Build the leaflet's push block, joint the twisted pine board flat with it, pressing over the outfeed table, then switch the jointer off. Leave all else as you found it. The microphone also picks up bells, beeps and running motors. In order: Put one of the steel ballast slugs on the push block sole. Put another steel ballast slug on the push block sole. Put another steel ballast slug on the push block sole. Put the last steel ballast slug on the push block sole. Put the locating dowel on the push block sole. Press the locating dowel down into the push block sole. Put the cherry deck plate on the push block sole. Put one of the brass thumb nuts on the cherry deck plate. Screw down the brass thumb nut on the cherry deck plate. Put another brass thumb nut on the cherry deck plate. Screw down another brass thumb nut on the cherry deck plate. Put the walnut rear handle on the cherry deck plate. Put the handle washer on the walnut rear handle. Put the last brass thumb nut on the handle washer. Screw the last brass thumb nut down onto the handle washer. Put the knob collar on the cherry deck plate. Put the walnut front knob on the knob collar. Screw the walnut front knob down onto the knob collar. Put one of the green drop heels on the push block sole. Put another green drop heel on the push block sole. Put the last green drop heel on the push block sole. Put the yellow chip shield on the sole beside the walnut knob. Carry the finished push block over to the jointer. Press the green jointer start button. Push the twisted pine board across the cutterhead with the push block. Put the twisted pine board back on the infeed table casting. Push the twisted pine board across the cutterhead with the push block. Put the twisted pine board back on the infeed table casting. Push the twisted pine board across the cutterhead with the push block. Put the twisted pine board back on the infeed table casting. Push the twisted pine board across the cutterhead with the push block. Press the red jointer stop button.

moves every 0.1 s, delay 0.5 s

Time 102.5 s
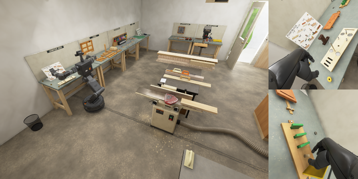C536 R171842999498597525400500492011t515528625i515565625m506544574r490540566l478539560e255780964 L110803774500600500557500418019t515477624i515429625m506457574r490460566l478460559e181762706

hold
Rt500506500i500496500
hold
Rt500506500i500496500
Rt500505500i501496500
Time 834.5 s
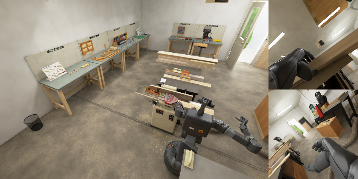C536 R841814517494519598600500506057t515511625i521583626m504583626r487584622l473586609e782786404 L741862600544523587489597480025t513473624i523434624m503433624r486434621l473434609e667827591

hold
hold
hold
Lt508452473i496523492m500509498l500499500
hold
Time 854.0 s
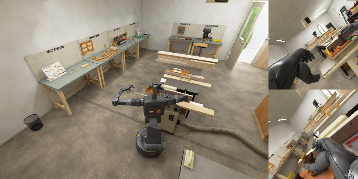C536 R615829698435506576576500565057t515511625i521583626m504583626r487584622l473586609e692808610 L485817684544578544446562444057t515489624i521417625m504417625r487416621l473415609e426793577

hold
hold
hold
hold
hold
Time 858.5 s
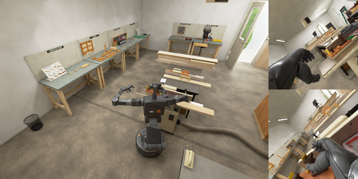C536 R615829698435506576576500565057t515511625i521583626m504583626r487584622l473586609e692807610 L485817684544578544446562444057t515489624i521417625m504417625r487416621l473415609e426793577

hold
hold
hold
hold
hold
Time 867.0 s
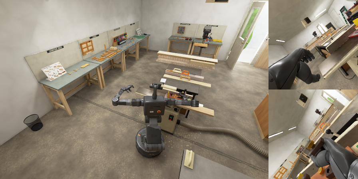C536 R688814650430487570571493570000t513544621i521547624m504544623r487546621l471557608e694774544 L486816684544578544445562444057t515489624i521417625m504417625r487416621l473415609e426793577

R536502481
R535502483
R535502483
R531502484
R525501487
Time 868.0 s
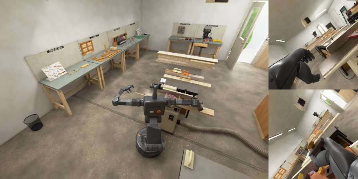C536 R726818626430487570571493570000t513544621i521547624m504544623r487546621l471557608e695774547 L486816684544578544445562444057t515489624i521417625m504417625r487416621l473415609e426793577

hold
R498496500499500502500
hold
hold
hold
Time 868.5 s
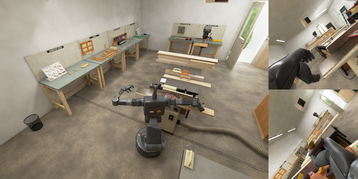C536 R731818623430487570571493570000t513544620i521547624m504544623r487546621l471557608e696776549 L486816684544578544445562444057t515489624i521417625m504417625r487416621l473415609e426793577

hold
hold
hold
hold
hold
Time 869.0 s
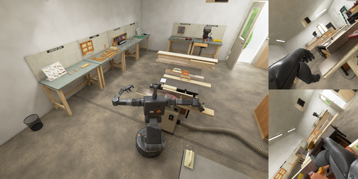C536 R731818623430486570571494570000t513544620i521547624m504545623r487546621l471557608e696776549 L486816684544578544445562444057t515489624i521417625m504417625r487416621l473415609e426793577

hold
hold
hold
Rt511543469l501500500
hold
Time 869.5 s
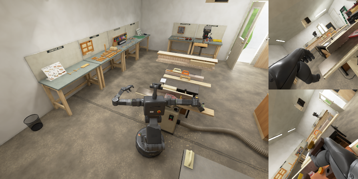C536 R731818623430486570571494570000t513544620i521546624m504545623r487546621l471557608e696776549 L486816684544578544445562444057t515489624i521417625m504417625r487416621l473415609e426793577

hold
hold
hold
hold
hold
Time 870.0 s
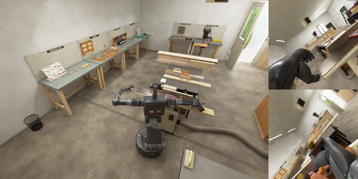C536 R731818623430486570571494570000t513544621i521546624m504544623r487546621l471557608e696776549 L486816684544578544445562444057t515489624i521417625m504417625r487416621l473415609e426793577

hold
hold
hold
hold
hold
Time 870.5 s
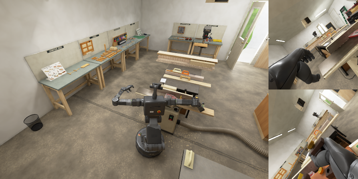C536 R731818623430486570571494570000t513544621i521546624m504544623r487546621l471557608e696776549 L486816684544578544445562444057t515489624i521417625m504417625r487416621l473415609e426793577

hold
hold
hold
hold
hold
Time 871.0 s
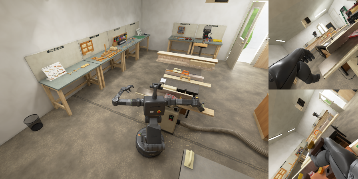C536 R731818623430486570571494570000t513544621i521546624m504544623r487546621l471557608e696776549 L486816684544578544445562444057t515489624i521417625m504417625r487416621l473415609e426793577

Rt512543468l503500500
hold
hold
hold
hold
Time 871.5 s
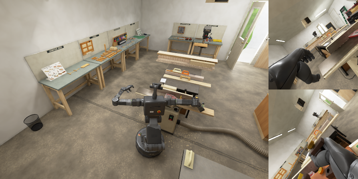C536 R731818623430486570571494570000t513544621i521546624m504544623r487546621l471557608e696776549 L486816684544578544445562444057t515489624i521417625m504417625r487416621l473415609e426793577

hold
hold
hold
hold
hold
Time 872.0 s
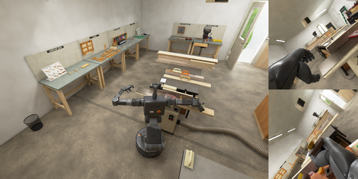C536 R731818623430486570571494570000t514544620i521546624m504544623r487546621l472557609e696776549 L486816684544578544445562444057t515489624i521417625m504417625r487416621l473415609e426793577

Rl501500500
hold
hold
hold
hold
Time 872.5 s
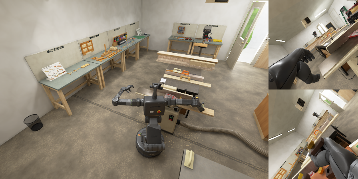C536 R731818623430486570571494570000t513544620i521546624m504544623r487546621l472557609e696776549 L486816684544578544445562444057t515489624i521417625m504417625r487416621l473415609e426793577

hold
hold
hold
hold
hold
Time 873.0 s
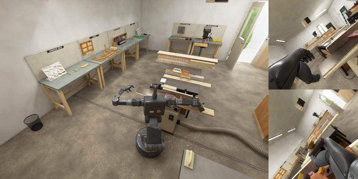C536 R731818623430486570571494570000t513544620i521546624m504544623r487546621l471557609e696776549 L486816684544578544445562444057t515489624i521417625m504417625r487416621l473415609e426793577

hold
hold
hold
hold
hold
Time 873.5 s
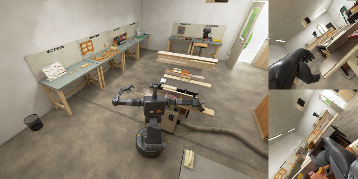C536 R731818623430486570571494570000t513544620i521546624m504544623r487546621l471557609e696776549 L486816684544578544445562444057t515489624i521417625m504417625r487416621l473415609e426793577

hold
hold
hold
hold
hold
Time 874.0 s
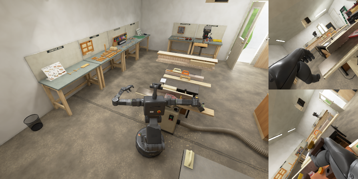C536 R731818623430486570571494570000t513544620i521546624m504544623r487546621l471557609e696776549 L486816684544578544445562444057t515489624i521417625m504417625r487416621l473415609e426793577

hold
hold
hold
hold
hold
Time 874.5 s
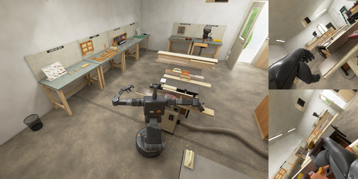C536 R731818623430486570571494570000t513544620i521546624m504544623r487546621l471557609e696776549 L486816684544578544445562444057t515489624i521417625m504417625r487416621l473415609e426793577

hold
hold
hold
hold
Rt512544467l501500500
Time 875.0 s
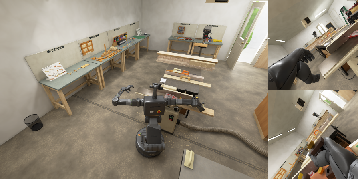C536 R731818623430486570571494570000t513544620i521546624m504544623r487546621l471557609e696776549 L486816684544578544445562444057t515489624i521417625m504417625r487416621l473415609e426793577

hold
hold
hold
hold
hold
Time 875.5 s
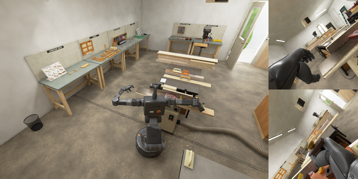C536 R731818623430486570571494570000t513544620i521546624m504544623r487546621l471557609e696776549 L486816684544578544445562444057t515489624i521417625m504417625r487416621l473415609e426793577

hold
hold
hold
hold
hold
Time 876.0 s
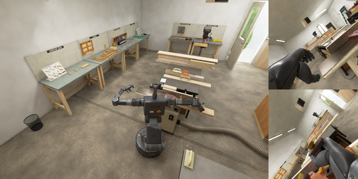C536 R731818623430486570571494570000t513544620i521546624m504544623r487546621l471557609e696776549 L486816684544578544445562444057t515489624i521417625m504417625r487416621l473415609e426793577

hold
Rl503499500
hold
hold
hold
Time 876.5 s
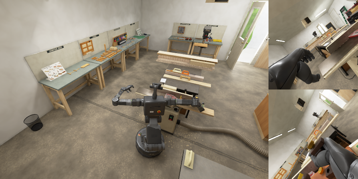C536 R731818623430486570571494570000t513544620i521546624m504544623r487546621l471557609e696776549 L486816684544578544445562444057t515489624i521417625m504417625r487416621l473415609e426793577

hold
hold
R498500501499501501500
R498505502499502502500
R498511503500503502500
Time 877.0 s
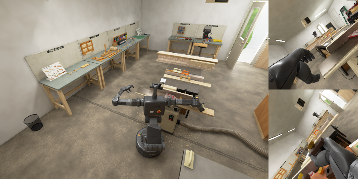C536 R731818623430486570571494570000t513544620i521546624m504544623r487546621l472556609e696776549 L486816684544578544445562444057t515489624i521417625m504417625r487416621l473415609e426793577

R498513503500504503500
R497512503500503502500e504511503
R497509502t513544467l501500500e503509502
R498505501
R498503500
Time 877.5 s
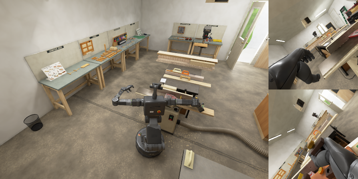C536 R731820624432486572573495568000t513544620i521546624m504544623r487546621l472556609e696777549 L486816684544578544445562444057t515489624i521417625m504417625r487416621l473415609e426793577

hold
hold
hold
hold
hold
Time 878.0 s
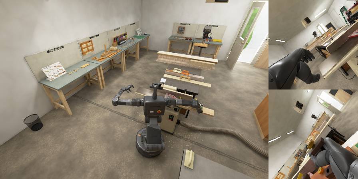C536 R731827624434484573575494566000t514544620i521546624m504544623r487546621l472556609e698781551 L486816684544578544445562444057t515489624i521417625m504417625r487416621l473415609e426793577

Rt513544466
hold
R499499502499501502500l500499500
hold
R500501504
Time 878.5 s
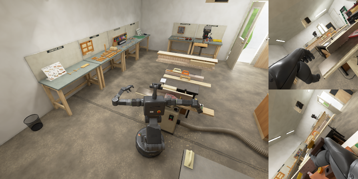C536 R730827624434485573575494566000t514544620i521546624m504544623r487546621l472556609e698782551 L486816684544578544445562444057t515489624i521417625m504417625r487416621l473415609e426793577

R502504507
R505506514l502499500
R509507522m502489493l501499500
R513508529
R515508533
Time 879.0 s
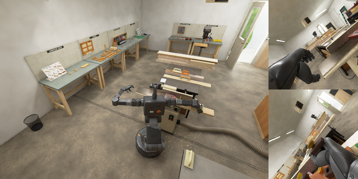C536 R730827624434485574575494566000t514544620i521546624m504544623r487546621l471555609e698782551 L486816684544578544445562444057t515489624i521417625m504417625r487416621l473415609e426793578

R515509533501498503500t509542470l501498500
R515508532
R512508531
R507508531l500498499
R497508528
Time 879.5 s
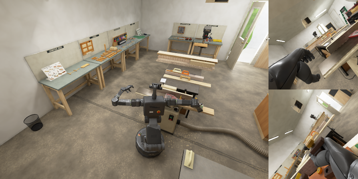C536 R734828631435487575576495565000t514545620i521547624m504544623r487546621l472554609e699784555 L485816683544578544446562444057t515489624i521417625m504417625r487416621l473415609e426793578

R487509524
R477509522
R470509522
R465509522m502488492
R464509521i496472482
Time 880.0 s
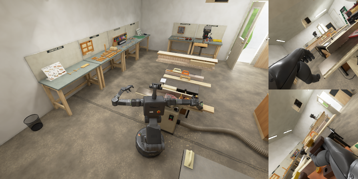C536 R740829644435489575576494565000t514545620i521546624m504545623r487546621l473552608e701789565 L485816683544578544446562444057t515489624i521417625m504417625r487416621l473415609e426793578

R464509520
R464509520
R463509520
R463510520
R463510519
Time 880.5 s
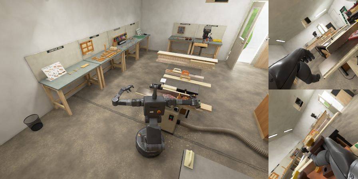C536 R732829651434491575575492566000t513546620i521546624m504545623r487546621l473551608e701788563 L485816683544578544445562444057t515489624i521417625m504417625r487416621l473415609e427793578

R463509519m502487492
R462509519
R462510519
R464510519
R465510518
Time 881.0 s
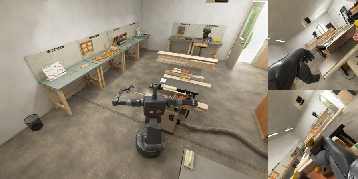C536 R719829658433491574575492566000t513546620i521546624m504545623r487546621l473551608e701787561 L485816683544578544445562444057t515489624i521417625m504417625r487416621l473415609e426793578

R469509516
R474509513
R481510510
R485510508
hold
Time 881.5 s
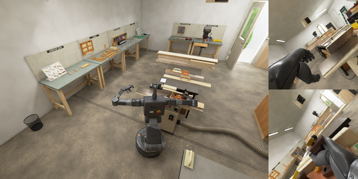C536 R707829664433492574575492566000t513546620i521546624m504545624r487546621l473551608e701787561 L485816683544578544445562444057t515489624i521417625m504417625r487416621l473415609e426793578

hold
hold
hold
hold
hold
